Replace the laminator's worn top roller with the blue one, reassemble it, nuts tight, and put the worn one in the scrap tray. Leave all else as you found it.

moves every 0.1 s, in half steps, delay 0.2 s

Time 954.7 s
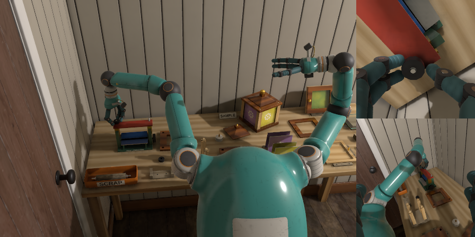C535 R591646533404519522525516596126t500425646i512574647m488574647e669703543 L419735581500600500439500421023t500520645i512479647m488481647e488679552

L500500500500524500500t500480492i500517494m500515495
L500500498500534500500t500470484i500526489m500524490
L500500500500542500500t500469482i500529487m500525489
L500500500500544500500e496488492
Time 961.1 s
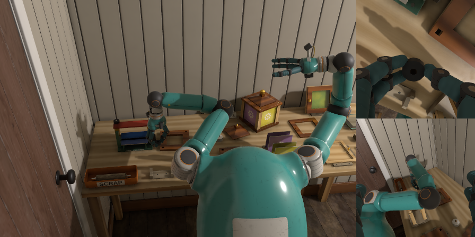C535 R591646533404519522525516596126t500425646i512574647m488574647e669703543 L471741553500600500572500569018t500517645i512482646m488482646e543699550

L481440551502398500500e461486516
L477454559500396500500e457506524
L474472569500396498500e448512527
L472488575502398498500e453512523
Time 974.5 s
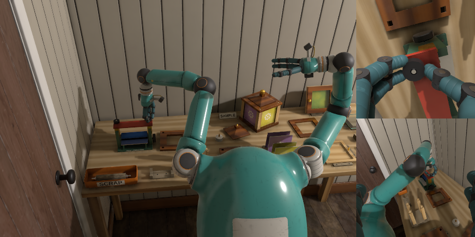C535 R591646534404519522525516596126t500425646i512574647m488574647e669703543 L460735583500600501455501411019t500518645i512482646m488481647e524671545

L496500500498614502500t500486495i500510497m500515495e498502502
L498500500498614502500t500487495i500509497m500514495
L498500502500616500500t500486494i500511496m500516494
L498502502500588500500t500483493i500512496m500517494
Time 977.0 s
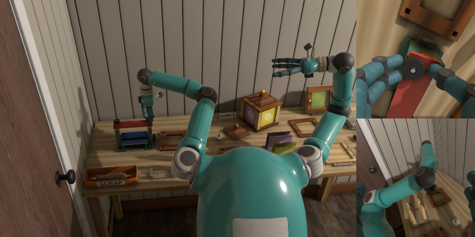C535 R591646533404519521525516596126t500425646i512574647m488574647e669703543 L460735583500600500557500418033t500525646i512476647m488476646e527690554

L502500502502380498500e498520508
L500500502500382498500e498504502
L500500502500382498500e496494500
L500500502500380500500
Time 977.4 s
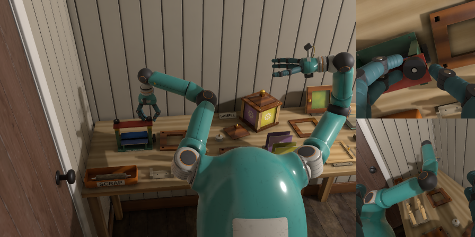C535 R591646533404519522525516596126t500425646i512574647m488574647e669703543 L460735583500600500598500481033t500526645i512476647m488476646e527694555

L500500502500380500500e500506502
L498500502500382500500e500488496
L498498500502382498500e498486496
L498500500502382498500e498498500
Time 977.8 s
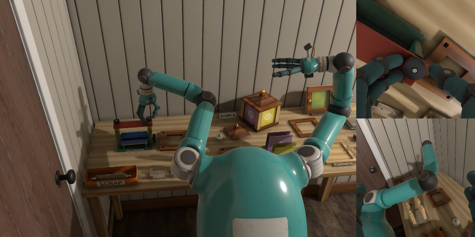C535 R591646533404519522525516596126t500425646i512574647m488574647e669703543 L460735584500600500576500565033t500526645i512476647m488476646e527694556

L498502500500380498500e498492498
L498500500500380500500
L498498500500382500500e496512506
L498500500500412498500
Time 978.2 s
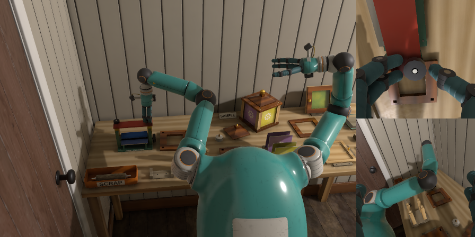C535 R591646533404519522525516596126t500425646i512574647m488574647e669703543 L460735584500600500498500600033t500526645i512476647m488476646e527692555

L498500500500460500500
L500502500500490500500
hold
L500500500t500499500i500501500m500501500
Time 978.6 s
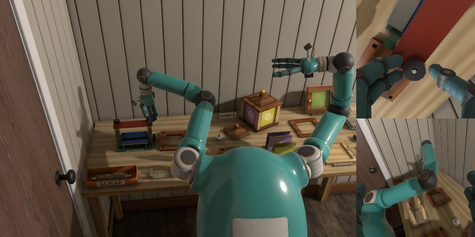C535 R591646533404519522525516596126t500425646i512574647m488574647e669703543 L459735584500600500440500580033t500526645i512476647m488476646e526695556

L500500500500502500500t500495500i500505500m500505500
L500500500500504500500
L500500500500514500500t500495500i500505500m500505500
L500500500500530500500t500498500i500502500m500501500
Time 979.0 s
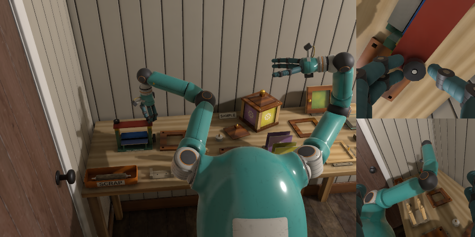C535 R591646533404519522525516596126t500425646i512574647m488574647e669703543 L460735584500600500441500581026t500522645i512479647m488479646e526695556

L500500500500558500500t500493497i500505498m500505498e502486494
L502500500500592502500t500486494i500510496m500510496
L502500500500612502500t500481492i500514495m500514495e505476490
L504498498500618502500
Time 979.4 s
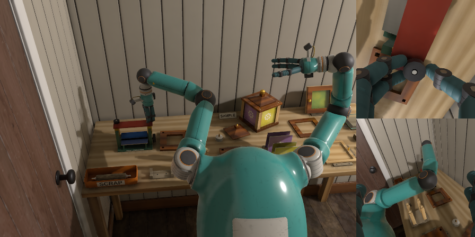C535 R591646534404519521525516596126t500425646i512574647m488574647e669703543 L459735584500600500470500595022t500520645i512481646m488481646e526693556

L504498498500618502500e505474488
L502498498498620502500
L502498496498620500500e501472488
L502498496500618500500
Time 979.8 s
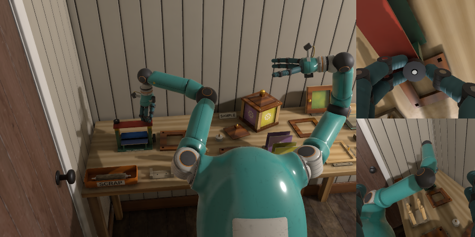C535 R591646534404519521525516596126t500425646i512574647m488574647e669703543 L460735584500600500563500577020t500520645i512482646m488483645e527687553

L502498496500618500500e501468484
L500498496500620502500
L500498494500620502500e497468484
L500498494500618500500
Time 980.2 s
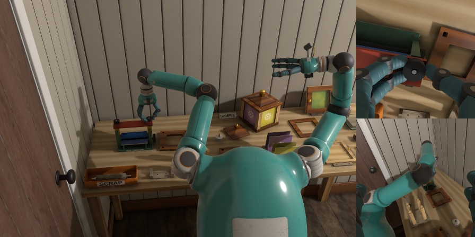C535 R591646534404519521525516596126t500425646i512574647m488574647e669703543 L460735584500600500599500511020t500519645i512482646m488482646e527683551

L498498494498618500500e491464481
L498500496498618502500i500515495
L498500496500618502500e487462479
L496500496500616500500e491476487
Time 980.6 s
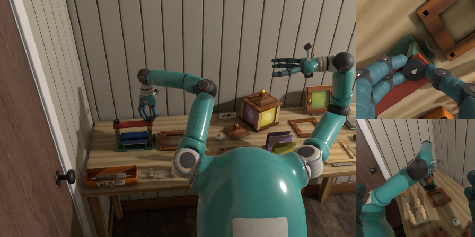C535 R591646534404519522525516596126t500425646i512574647m488574647e669703543 L460735583500600500563500422020t500519645i512482646m488482646e525674547

L496500496500614500500e498498500
L496500498500612502500e500502502
L496500498500612502500e498502502
L496500498498614502500e496500502
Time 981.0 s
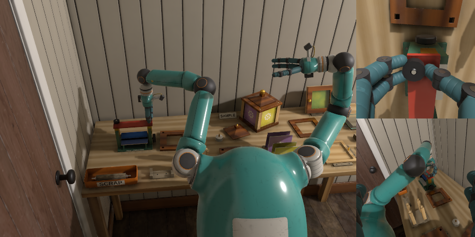C535 R591646534404519522525516596126t500425646i512574647m488574647e669703543 L460735583500600500482500402020t500519645i512481646m488482646e524671545

L496500500498614502500e498504504
L498500500500612500500e502510506
L498500500500614500500
L498500502500616502500
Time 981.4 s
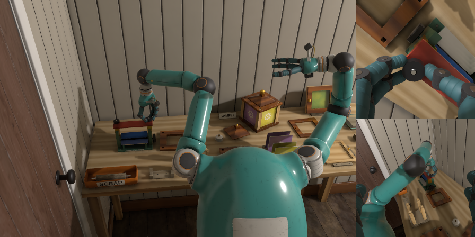C535 R591646534404519522525516596126t500425646i512574647m488574647e669703543 L459735583500600500421500439020t500519645i512481646m488482646e524672545

L498500500500604502500
L500500500500560500500
L500500500500520500500
hold
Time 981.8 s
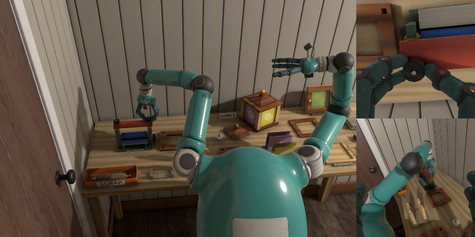C535 R591646533404519522525516596126t500425646i512574647m488574647e669703543 L459735584500600500401500514020t500519645i512482646m488482646e522668544

hold
L500500500500496500500t500489496i500510497m500509497
L500500500500492500500t500497499i500502499m500502499e508512506
L500498498500480500500t500501500i500499500m500499500e513526515
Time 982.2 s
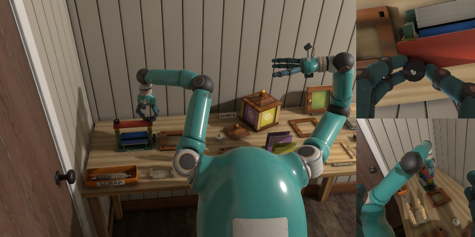C535 R591646534404519522525516596126t500425646i512574647m488574647e669703543 L459735584500600500401500515020t500519645i512482646m488482646e522668544

L500500498500462500500t500502500i500498500m500498500
L500500498500428500500t500503500i500497500m500497500e517544523
L500498498500398500500i500497500
L500500500500386500500i500497500m500499500
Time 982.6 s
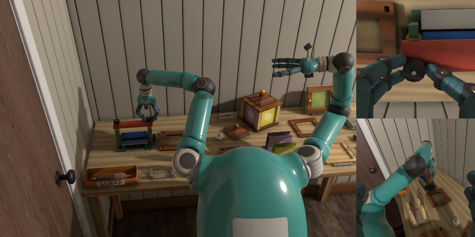C535 R591646534404519522525516596126t500425646i512574647m488574647e669703543 L459735583500600500400500492025t500521645i512480646m488479646e524672546

L500500500500382498500
L502500498500382498500t500501500i500498500m500499500e503526512
L502500500500382500500t500502500
L502500500500380500500e506524508
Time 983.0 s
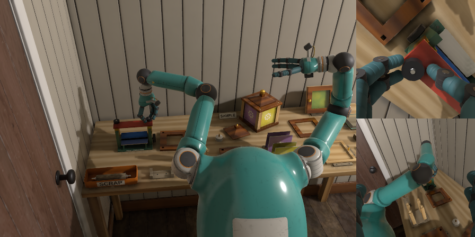C535 R591646533404519522525516596126t500425646i512574647m488574647e669703543 L459735583500600500440500420029t500523645i512477646m488477646e527682551

L502502500500380498500e502516506
L502500500500382498500m500499500
L502498500502382500500e502520508
L502500502500380500500
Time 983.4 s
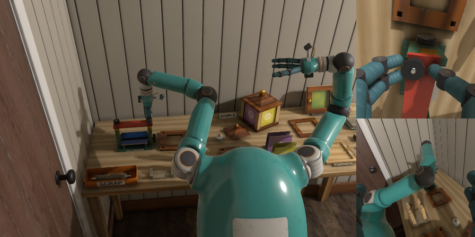C535 R591646533404519522525516596126t500425646i512574647m488574647e669703543 L460735583500600500535500406032t500525645i512476647m488476646e527688553

L502500502500380498500e500522508
L500502502500382498500
L500500502502382500500e500518506
L500500502500382500500e502498498
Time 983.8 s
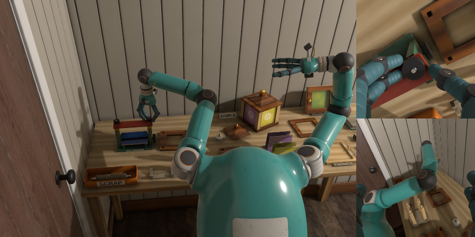C535 R591646533404519522525516596126t500425646i512574647m488574647e669703543 L460735583500600500591500458032t500525645i512476647m488475646e527692555

L500500502500382498500e498498500
L500500502500380498500e496500502
L498500502500380500500e500506502
L498500502500382500500e502492496
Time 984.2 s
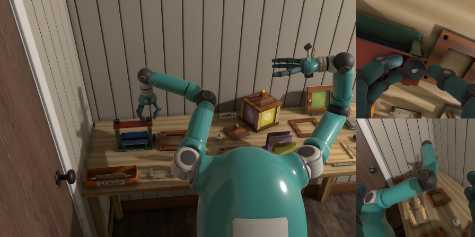C535 R591646533404519522525516596126t500425646i512574647m488574647e669703543 L460735584500600500590500544032t500525645i512476647m488475646e527694555

L498500500500382500500e498492498
L498498500502380498500e498498500
L498500500502380498500e496494500
L498502500500382498500
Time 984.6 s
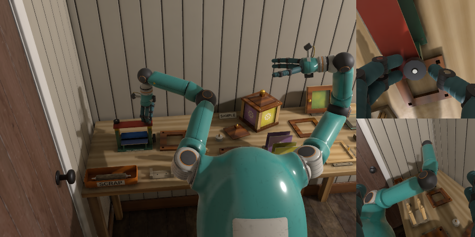C535 R591646533404519522525516596126t500425646i512574647m488574647e669703543 L460735584500600500523500597032t500525645i512476647m488475646e527693555

L498500500500390500500e496512506
L498500500500430500500
L500500500500474500500
hold
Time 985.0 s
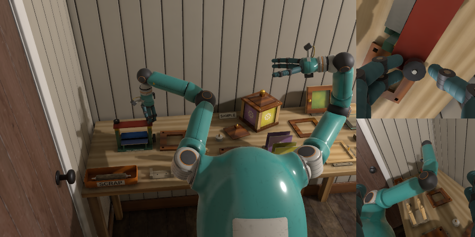C535 R591646534404519522525516596126t500425646i512574647m488574647e669703543 L459735584500600500442500581032t500525645i512476647m488475646e526694556

L500500500
Lt500497500i500504500m500504500
L500500500500502500500t500490500i500505500m500510500
L500500500500508500500t500494500i500505500m500506500
L500500500500520500500t500499500i500505500m500505500
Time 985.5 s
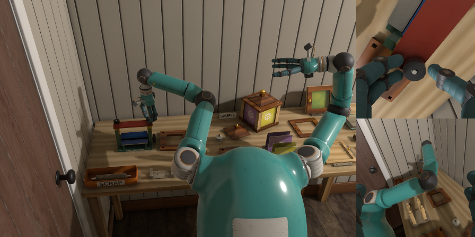C535 R591646533404519522525516596126t500425646i512574647m488574647e669703543 L459735584500600500441500581026t500522645i512478647m488479647e526695556

L500500500500538500500t500502500i500502500m500500499
L500500500500568500500t500486495i500509497m500510497e500488496
L500500502500594502500t500474488i500519492m500519492
L500500500500608502500t500466482i500525488m500527488e503474490
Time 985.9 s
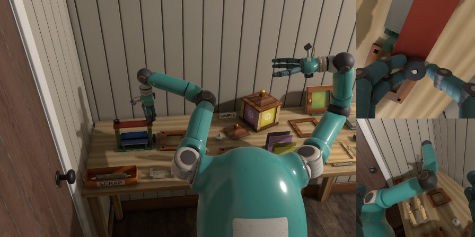C535 R591646533404519522525516596126t500425646i512574647m488574647e669703543 L460735584500600500468500595021t500520645i512481647m488482646e526693556

L500498500500610502500t500469483
L500498498500610500500t500472486i500521491m500524490
L500498498500610502500t500476488i500519492m500521491e501474490
L500498498500610502500t500473486i500521491m500523490
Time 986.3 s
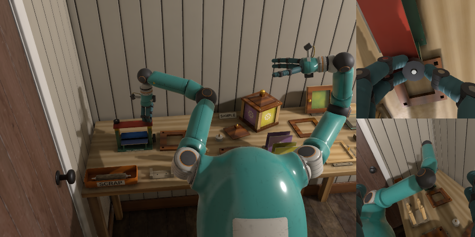C535 R591646534404519522525516596126t500425646i512574647m488574647e669703543 L460735584500600500546500589018t500518645i512483646m488483646e527689554

L500498498500612502500t500470484i500523490m500525489e499472488
L498498498500612500500
L498498498500610500500e497472488
L498498498500610502500t500471484i500522490
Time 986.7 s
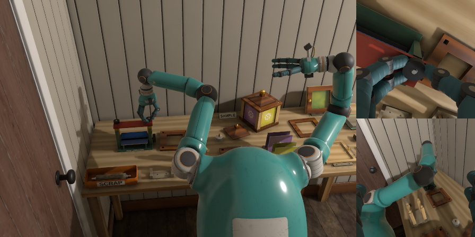C535 R591646534404519521525516596126t500425646i512574647m488574647e669703543 L460735584500600500597500526017t500518645i512483646m488483646e527683551

L498498498500610502500
L498498498500610502500e498492496
L498498498500610500500e498500500
L498498500500612500500
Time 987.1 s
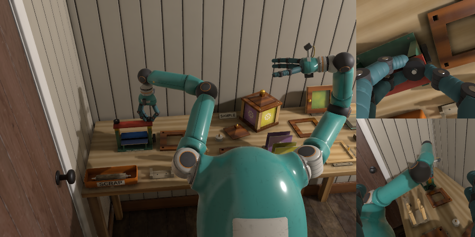C535 R591646533404519522525516596126t500425646i512574647m488574647e669703543 L460735583500600500590500456017t500518645i512483646m488483646e527680550

L496498500500612500500t500473486i500520491m500523490e496500502
L498498500500610502500i500521491e500506504
L498498500500610502500t500471485i500522491m500524489e502504502
L498498500500612500500e498498500
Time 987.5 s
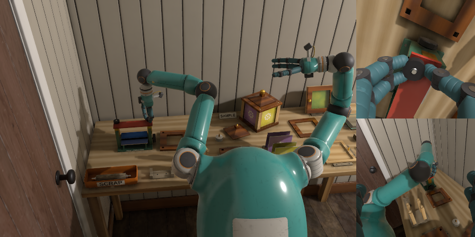C535 R591646533404519522525516596126t500425646i512574647m488574647e669703543 L460735583500600500518500402018t500518645i512483646m488483646e526680550

L498498500500612500500t500476488i500518492m500521491
L498498502500610500500t500477489i500518493m500520492e496498500
L498498500500610500500t500474487i500520491m500522490
L500498500500612502500t500471485i500523490m500524489e500504502
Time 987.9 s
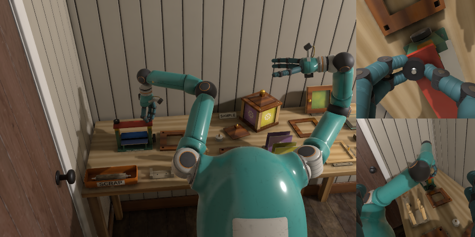C535 R591646534404519522525516596126t500425646i512574647m488574647e669703543 L460735583500600500449500414018t500518645i512482646m488483646e526679549

L500498500500606502500
L502498498500568500500i500525489
L502498494498528500500i500527489
L502498492498506500500t500473485m500518491
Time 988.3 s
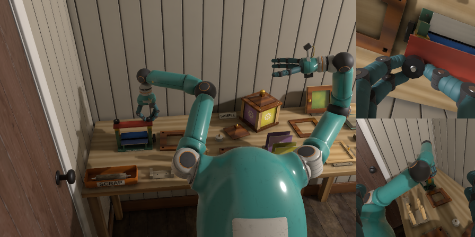C535 R591647534404519522525516596126t500425646i512574647m488574647e669703543 L459735585500600501403500475016t500517644i512480646m488487645e525678549

Lt500474486i500526489m500516492
Lt500480491i500520493m500512495
Lt500493497i500507498m500504498
L501498490498494500500t500501500i500499500m500499500
L501498490498480500500t500502500i500498500m500498500
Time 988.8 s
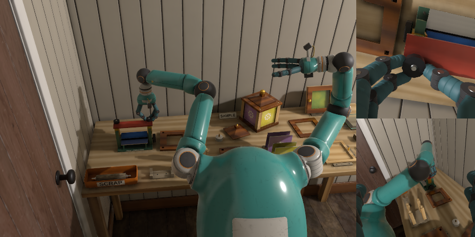C535 R591646534404519522525516596126t500425646i512574647m488574647e669703543 L459735585500600501403500478017t500517644i512479647m488487646e525678549

L503498490500464500500t500503500i500498500m500498500
L503500490500448498500t500504500i500497500m500497499
L502500492500434498500t500507501i500495500m500491500
L502500494500428498500i500497500m500490500e504514506
